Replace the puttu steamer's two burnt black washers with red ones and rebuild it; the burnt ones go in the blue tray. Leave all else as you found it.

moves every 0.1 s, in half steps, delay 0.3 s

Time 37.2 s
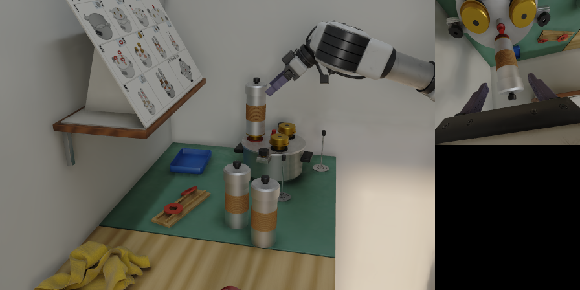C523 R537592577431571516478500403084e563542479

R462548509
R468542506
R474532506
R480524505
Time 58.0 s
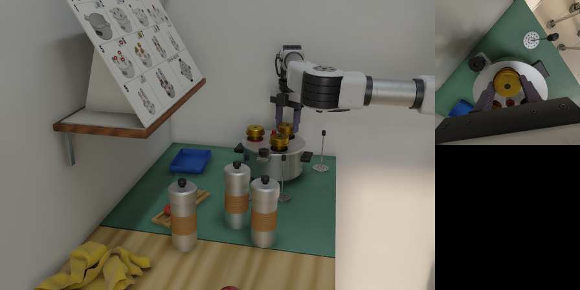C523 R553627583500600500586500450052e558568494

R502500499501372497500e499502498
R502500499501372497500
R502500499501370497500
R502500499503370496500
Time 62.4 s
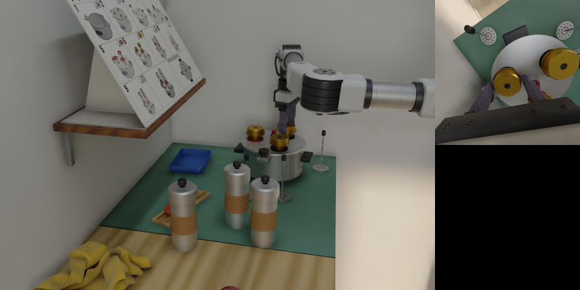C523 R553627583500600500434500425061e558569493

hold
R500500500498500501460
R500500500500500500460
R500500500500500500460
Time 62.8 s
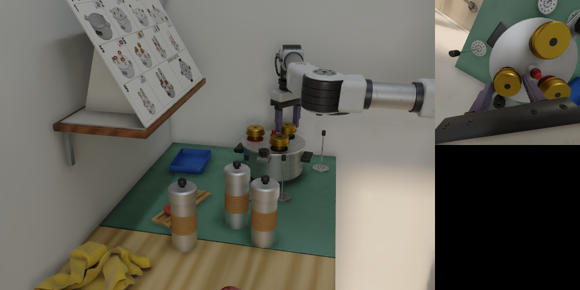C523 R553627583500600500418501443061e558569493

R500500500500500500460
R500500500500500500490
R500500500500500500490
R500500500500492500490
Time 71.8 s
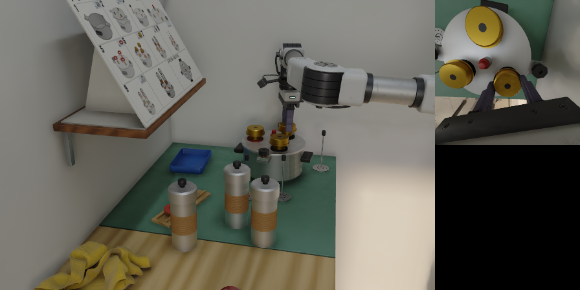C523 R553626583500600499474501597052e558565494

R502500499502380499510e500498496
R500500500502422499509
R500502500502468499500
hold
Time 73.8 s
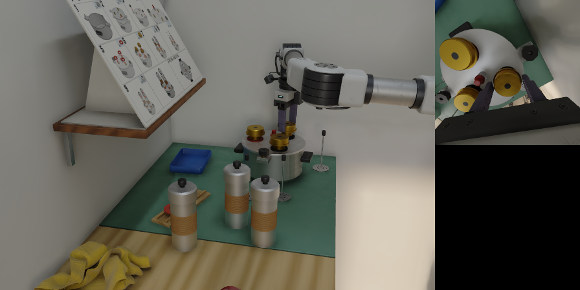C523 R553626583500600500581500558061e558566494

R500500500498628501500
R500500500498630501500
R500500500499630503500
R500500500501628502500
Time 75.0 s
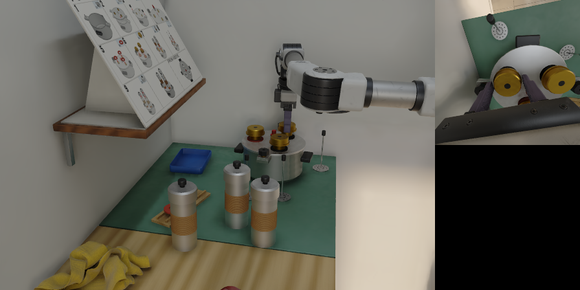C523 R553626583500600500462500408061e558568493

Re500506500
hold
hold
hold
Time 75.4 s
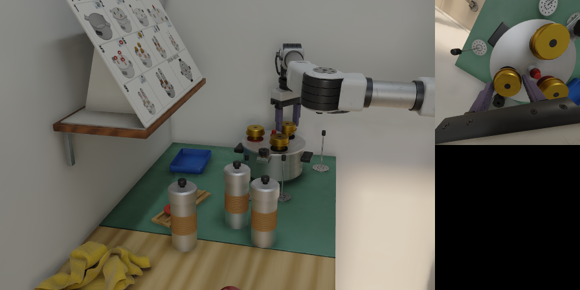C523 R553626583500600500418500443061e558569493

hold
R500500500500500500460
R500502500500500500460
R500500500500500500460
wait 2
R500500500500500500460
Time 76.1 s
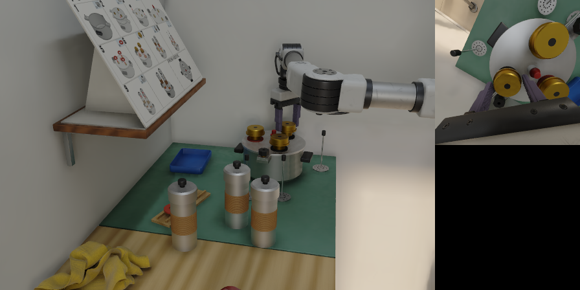C523 R553626583500600500418500443061e558569493

R500500500500492500490
R500500500500450500490
R500500500500404500490
R500500500499378498500e500500500
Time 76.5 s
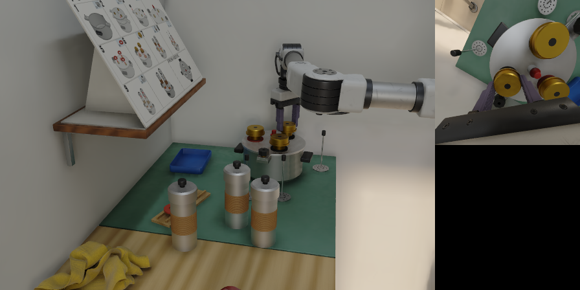C523 R553626583500600500418501443052e558569493

R500500500499372498500
R500500500499372498500
R500500500501372497500
R500500500501372497500e500500500
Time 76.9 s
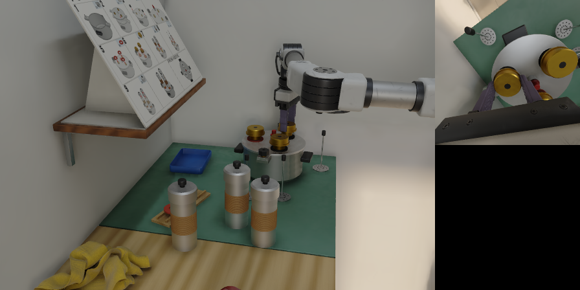C523 R554626583500600500470500405052e558568493

R500500500501370497500
R499500498501370497500
R499500498501372497500e499504498
R499500498501372497500
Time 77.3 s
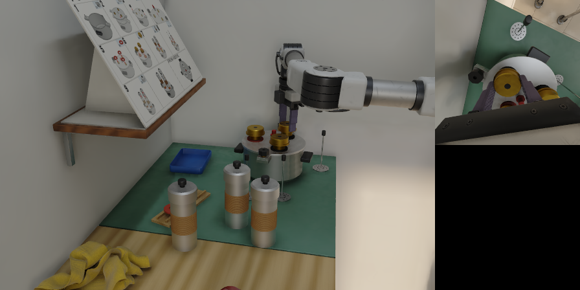C523 R553626583499600500556500417052e558568494

R500500500501372497500
R500500500501372497500
R501500497501372497500
R501500497501370497500
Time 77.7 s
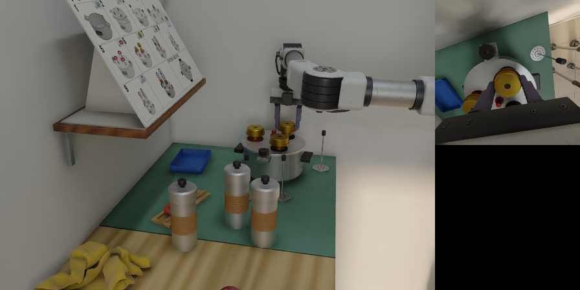C523 R553626583499600500600501492052e558567494

R502500499501370497500
R502500499501372497500
R502500499503372496500
R502500499503372496500e499506494
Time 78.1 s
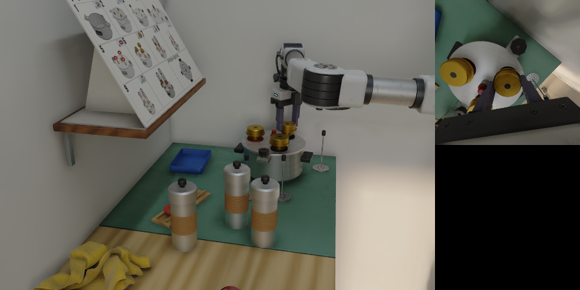C523 R553626583499600499568501573052e558565494

R502500499503372496500
R502500499503372496500
R502500499504370498500
R500500500504370498500
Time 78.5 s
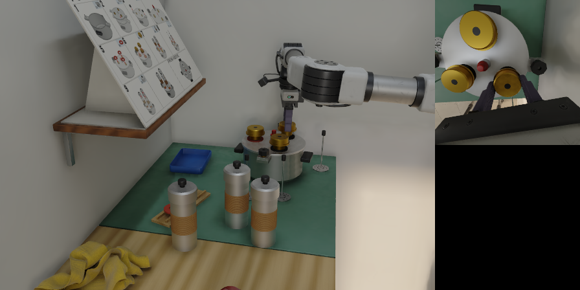C523 R553626583499600499486501599052e558565494

R500500500502380499510
R500500500502422499509
hold
R500500500500494500500
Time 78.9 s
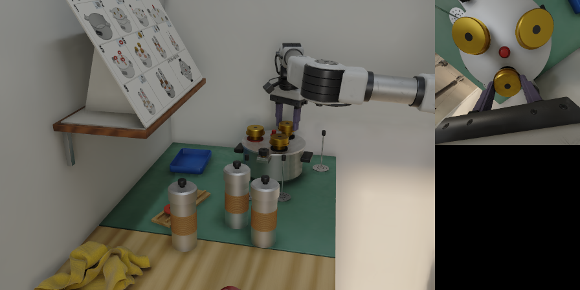C523 R553626583500600499409501542052e558563494

R500500500501508502500
R501500502501550502500
R500500500500596500500
R500500500500622500500
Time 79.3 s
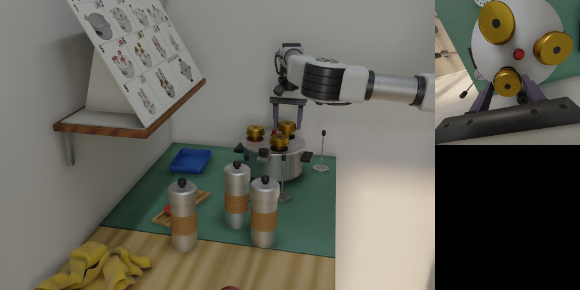C523 R553626583500600500404500528061e558563494

R500500500501628502500
R500500500501628502500
R500500500501628502500e499512498
R500500500499628503500
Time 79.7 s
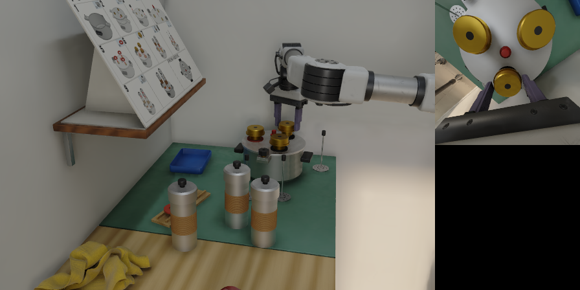C523 R553626583500600500441500581061e558564493

R500500500499630503500
R500500500500630500500
R500500500500628500500
R500500500501628502500
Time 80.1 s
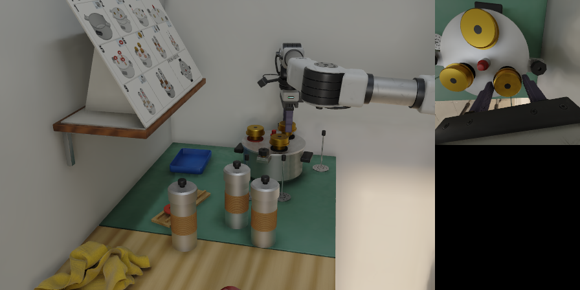C523 R553626583500600500527500596061e558566494

R500500500501628502500
R500500500501628502500
R500500500499628503500
R500500500499628503500
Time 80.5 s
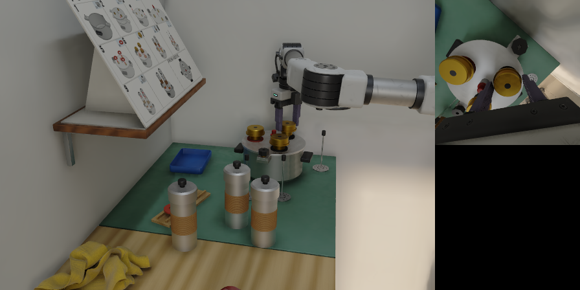C523 R553626583500600500592500539061e558566493

R500500500498628501500e500510500
R500500500500628500500
R500500500500628500500
R500500500501628502500
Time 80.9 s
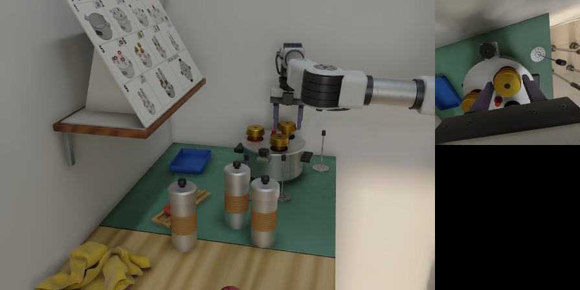C523 R553626583499600500588501452061e558567493

R500500500499628503500
R500500500499628503500
R500500500498620501460
R500500500500580500460
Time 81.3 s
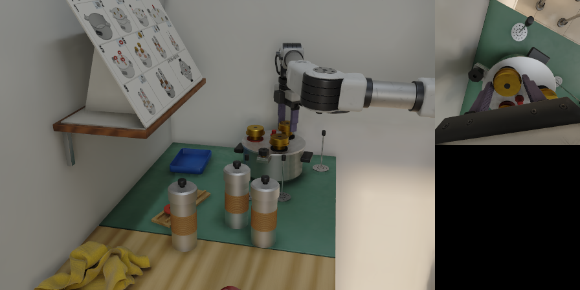C523 R554626583500600501517501402061e558568493

R500500500500534500460
R500500500500506500460
R500500500500490500490
R500500500500448500490
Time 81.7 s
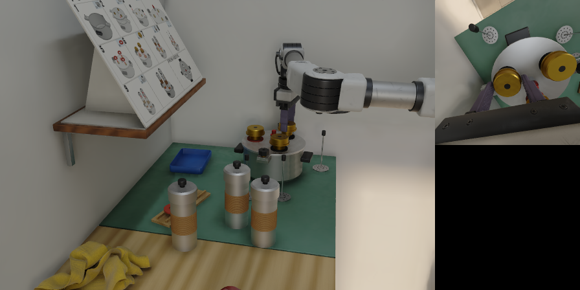C523 R553626583500600500450500413053e558569493

R500500500500404500490
R500500500499378498500e500500500
R500500500501372497500
R500500500501372497500
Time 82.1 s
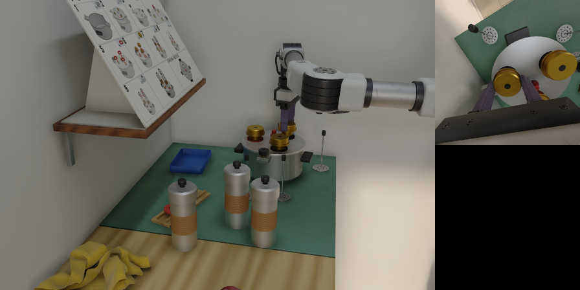C523 R553626583500600500471500404052e558568494

R500500500501372497500
R500500500501372497500e500500500
R500500500501372497500
R499500498499372498500
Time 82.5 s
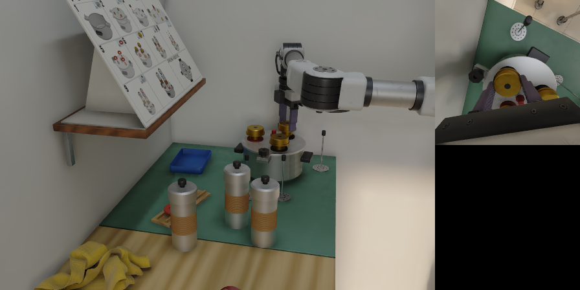C523 R553626583500600500556500417052e558567494

R499500498501370497500
R500500500501370497500e499504498
R500500500501372497500
R502500499501372497500
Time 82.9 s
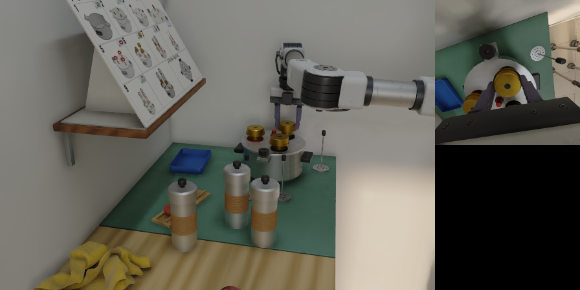C523 R553626583499600500600501492052e558566494

R502500499501372497500
R502500499503372496500
R502500499503372496500
R502500499503370496500
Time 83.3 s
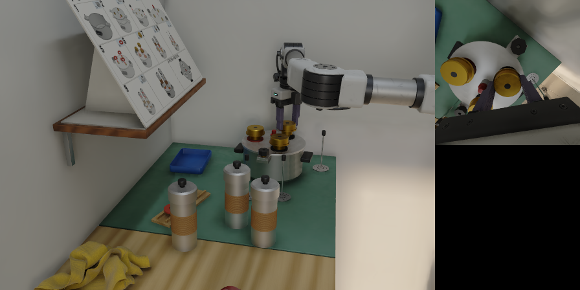C523 R553625583499600499568502573052e558566494

R500500500503370496500
R500500500501372497500
R500500500499372498500e501496502
R500498500499372498500
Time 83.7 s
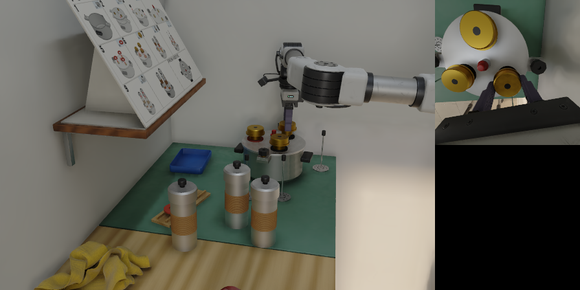C523 R553625583500600500474500597052e558564493

R500496500500380500500
R500494500500422500500
R500492500500468500500
R500494500
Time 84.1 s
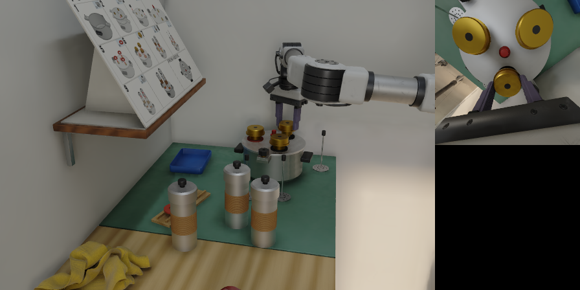C523 R553625583500600500409500542052e558563494

hold
hold
R503480496500506500500
R504460489500516500500
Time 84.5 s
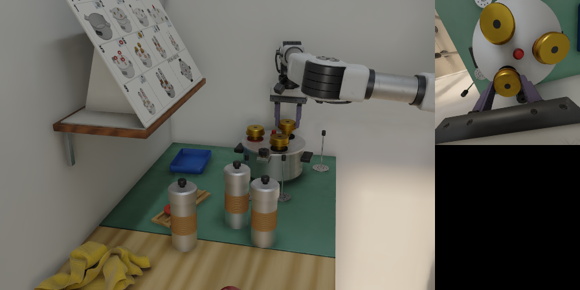C523 R553624583500600500404500528052e558562494

R510440469500546500500
R515438448500576500500e501480451
R522452434500596500500e500492436
R524474429500604500500e501504433
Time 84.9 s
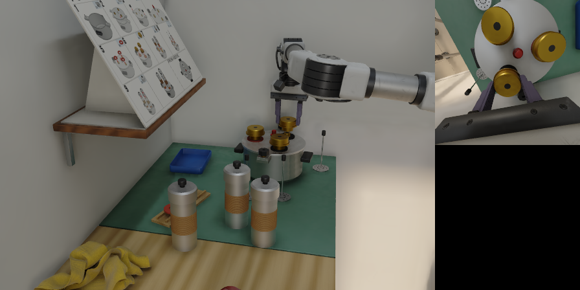C523 R554619582500600500407500536052e558559491

R523490427498608501500e502514430
R523498427498610501500e505516431
R525502426498610501500
R525506426500610500500
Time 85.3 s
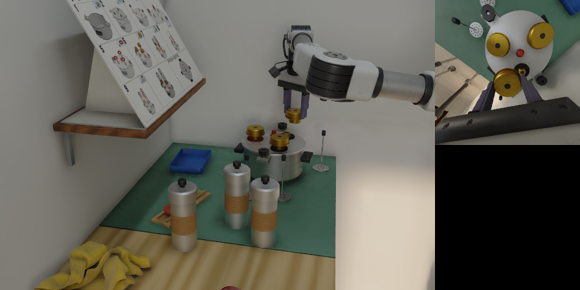C523 R558611569500600500449500586052e559559477

R523512427500608500500
R520526431498608501500
R519554438498604501500
R517584448498598501500
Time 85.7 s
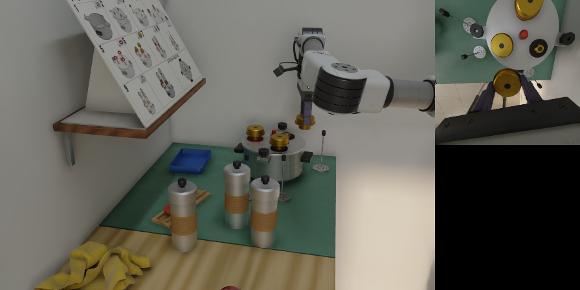C523 R563611554500600500524500597052e561563463

R511612466499574498500
R504624485499548498500e508570480
R501620497500530500500e505566497
R500606500501520502500
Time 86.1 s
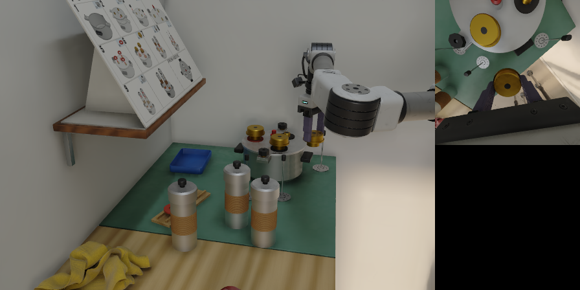C523 R567624542499600500581501558052e564573452

R498582501501510502500
R498560501500504500500
R500536500
R502522499
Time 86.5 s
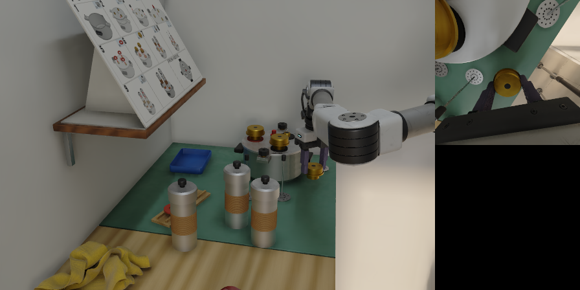C523 R568648541500600500591500541052e565584452

hold
hold
R498504501500500500511
hold
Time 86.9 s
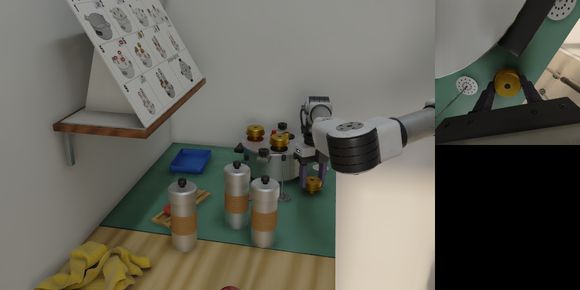C523 R568655541500600500592500540052e565586452

hold
hold
hold
R500502500
R500496500
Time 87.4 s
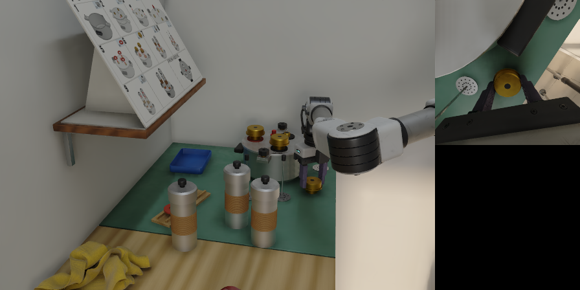C523 R567655541499600500592501540062e565587452

R500470500500498500500
R497438504500494500500
R494404516500482500500
R489386534500466500500e483454530
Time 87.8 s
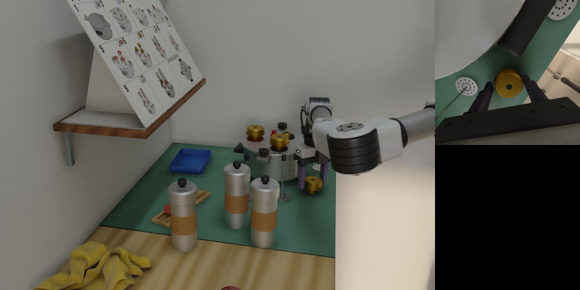C523 R568654541500600500592500540063e565586452

R485380552500454500500
R481384567500446500497
R474408590499436498500
R466436611501430497500
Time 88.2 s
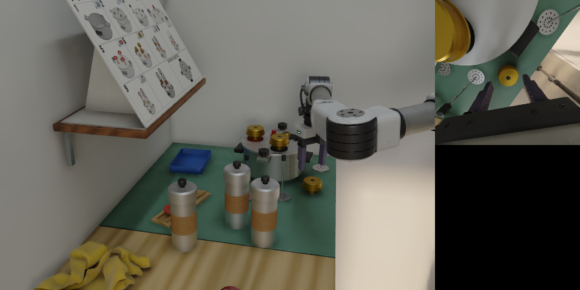C523 R566635546500600500584500554063e562576457

R460470625502428499500
R460492625501430502500
R468514601500444500500
R477526568501460502500
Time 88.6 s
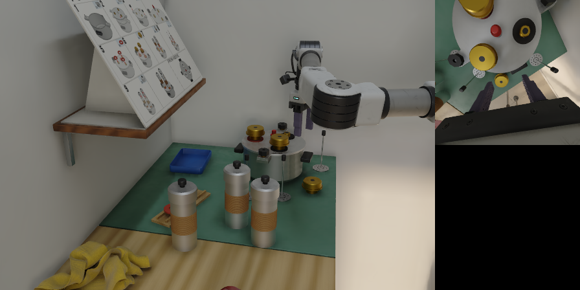C523 R560618565501600500552500585060e558568478

R485524534501478502500
hold
hold
hold
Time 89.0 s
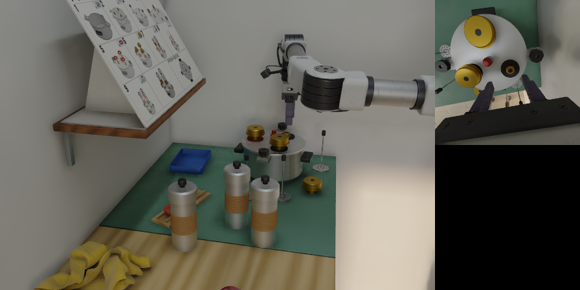C523 R554620583500600499518501598060e558568494

R500522500
R500542500
R500554500e499534498
R498548501
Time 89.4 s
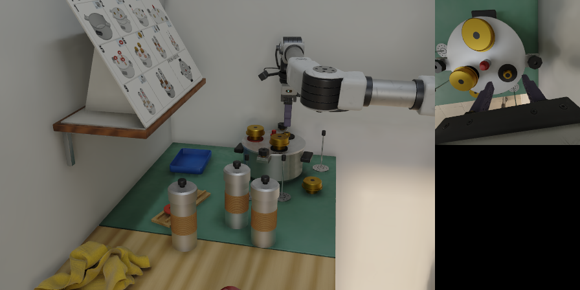C523 R553621583500600500517500599060e558568494

R498538501
R500526500
hold
R500506500
